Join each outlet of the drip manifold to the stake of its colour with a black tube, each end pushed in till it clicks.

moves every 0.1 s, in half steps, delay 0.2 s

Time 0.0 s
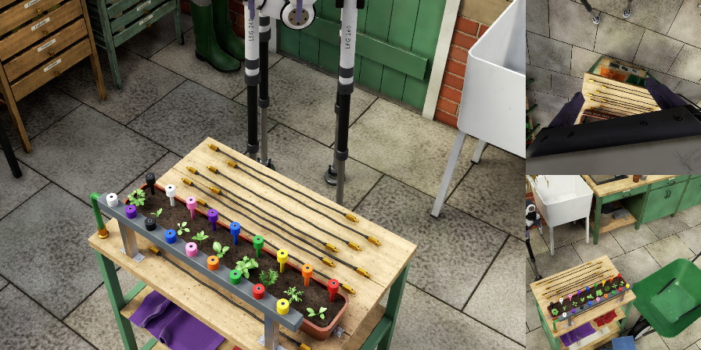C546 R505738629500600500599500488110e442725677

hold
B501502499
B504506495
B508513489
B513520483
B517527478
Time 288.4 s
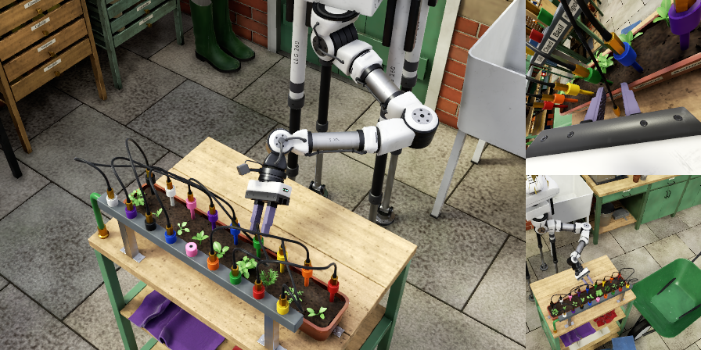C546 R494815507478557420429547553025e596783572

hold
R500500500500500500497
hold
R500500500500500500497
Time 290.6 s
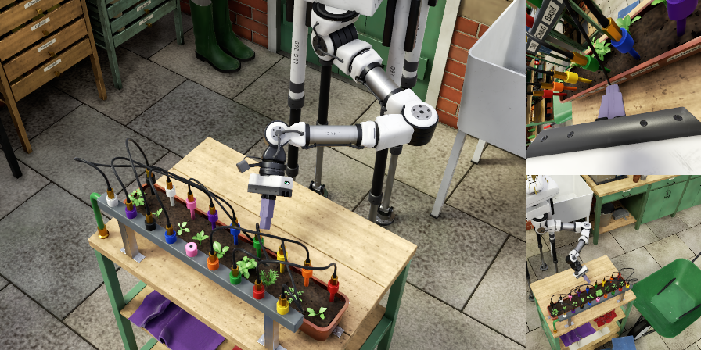C546 R500814515493570429430547553000e593777569

R522498531517488486500
R513500515509494492500
hold
hold
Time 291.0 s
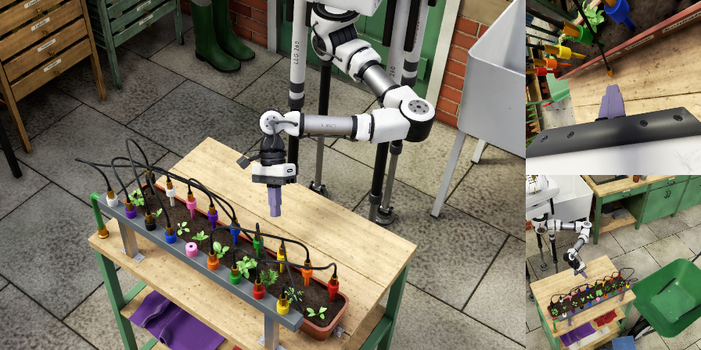C546 R505813523508579440430547553000e591773567

hold
R500500500500500500530
hold
hold
hold
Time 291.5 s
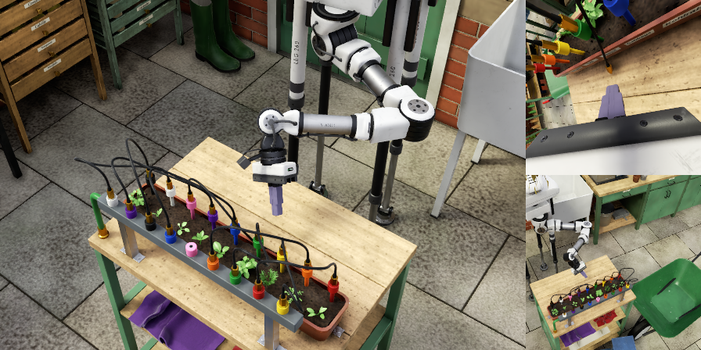C546 R506813523508580440430547553000e591773567

hold
hold
R498494504
R498484513
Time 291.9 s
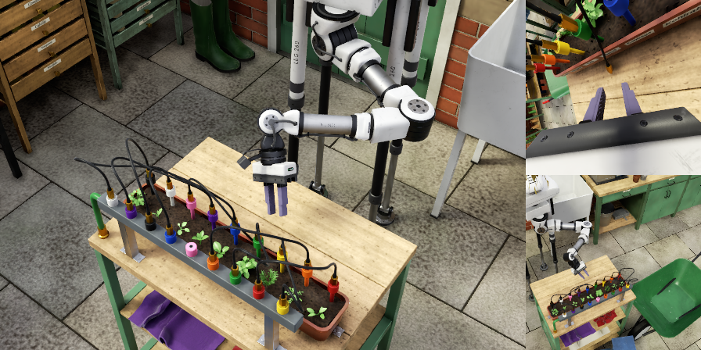C546 R506813523508580440430547553030e591773567

R497470523e496468498
R501458530503502501500
R510454526507512500500
R530462513517526502500
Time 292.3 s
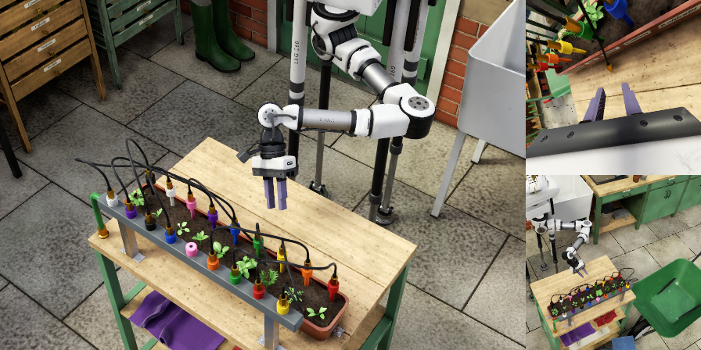C546 R505808527508580441430547554030e591768567

R547468498526538501500
R558474488531544501500
R557478486531548498500
R551484484532550495500
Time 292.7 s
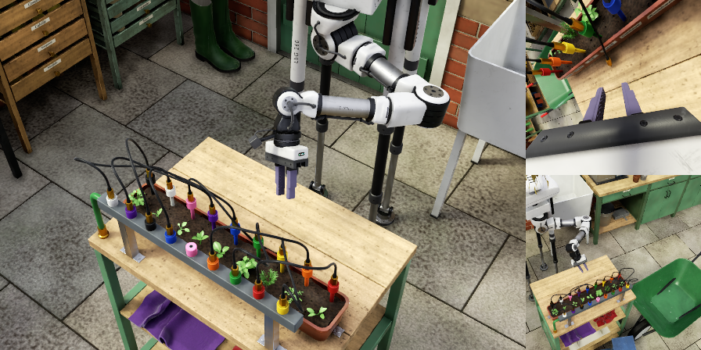C546 R514801528495589454445536575030e603767575

R536498482532552491500
R512522477530552488500
R491542475528554484500
R478552474527554482500
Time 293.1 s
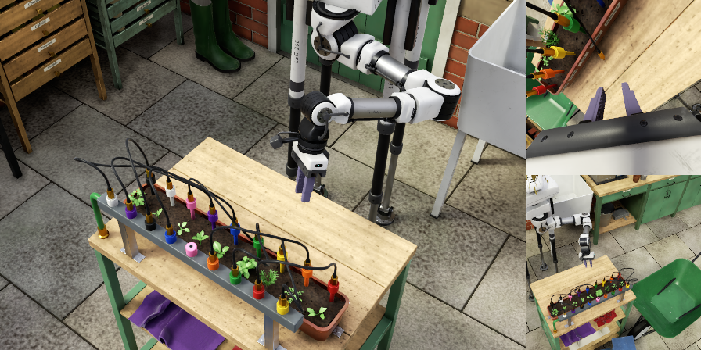C546 R521800524487597478477518595030e606766577

R479548475524548482500
R482538480518538483500
R489524488509526488500
R495512496
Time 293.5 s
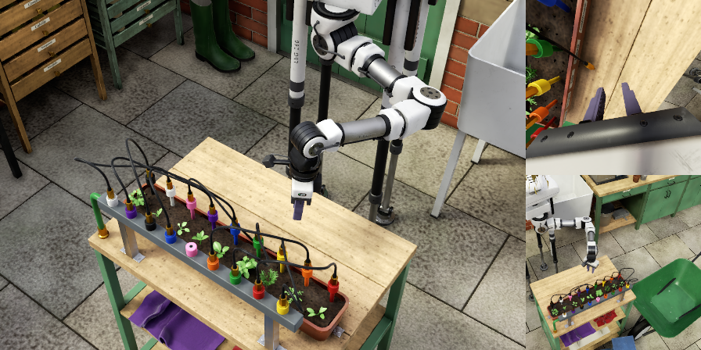C546 R517810519495600499511502599030e594766569

hold
R500500500500500500500
hold
hold
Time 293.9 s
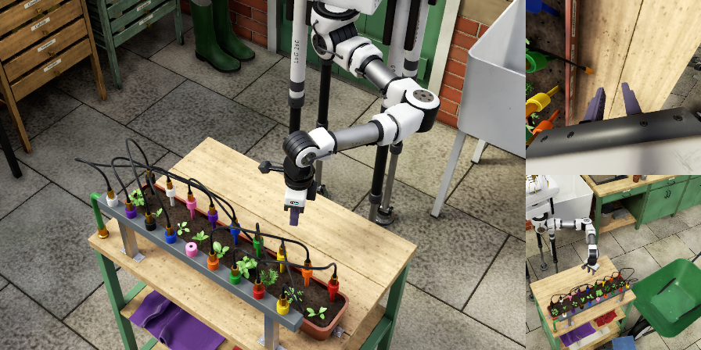C546 R516811519498600500516500599030e593766568

hold
R510492513499498503534
R516486523497494506500
R509482525493482516500
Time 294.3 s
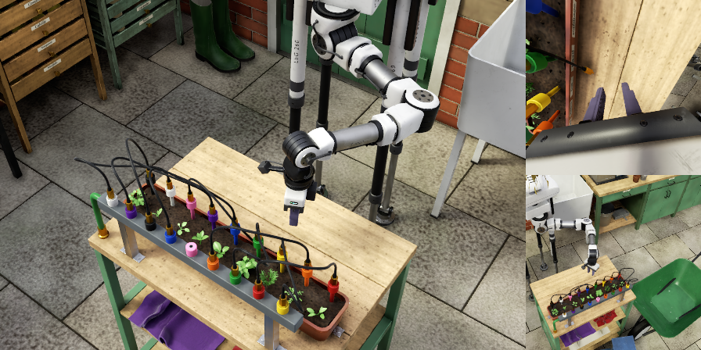C546 R517811519497600500516500599030e593766568

R495480515488470523500
R480480505483462531500
R470480496478460534500
R468482493474458536500
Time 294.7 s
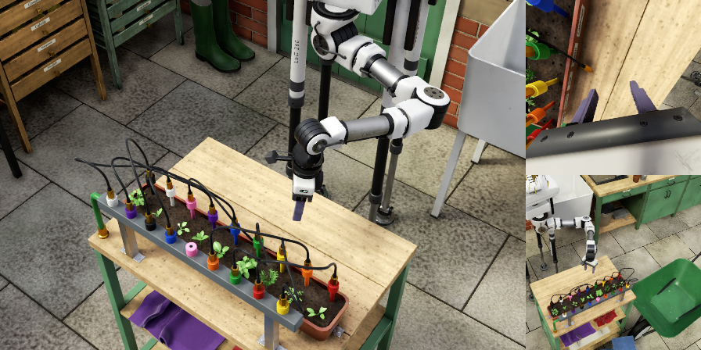C546 R516807523484598490497509600064e602769574

R467480491471458533500
R467482491469460530500
R465482492465460527500e508536514
R465484492466462524500
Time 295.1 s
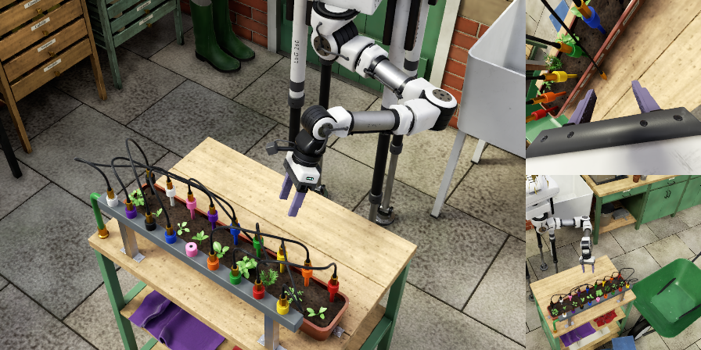C546 R510803521469588464465525590064e607776579

R467486491464464521500
R465504488462468515500
R461526483465470511500
R460542475470474508500
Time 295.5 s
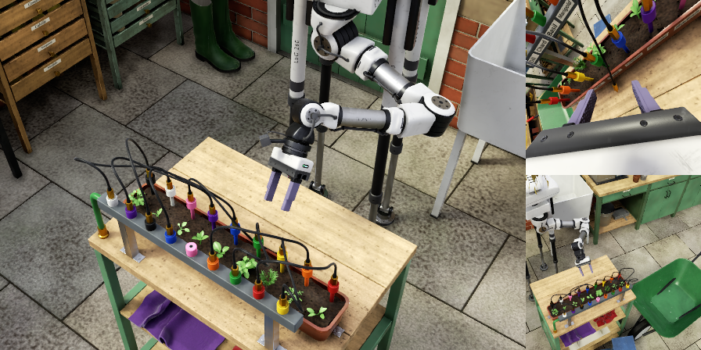C546 R503801519470571436440539570064e605782579

R465548467476480507500
R475544461486488504500
R483536459494496501500
R489526465
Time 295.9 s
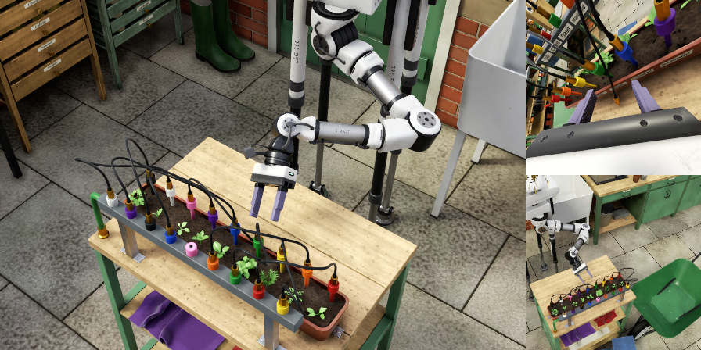C546 R496810513478557421429546554064e597791575

R494518473
R496508486
hold
R500500500
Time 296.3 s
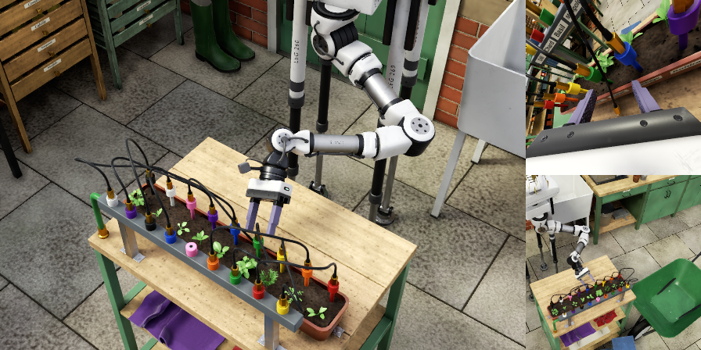C546 R494814507478557421429547553064e595793574

hold
hold
R500500500500500500497
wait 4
R500500500500500500497
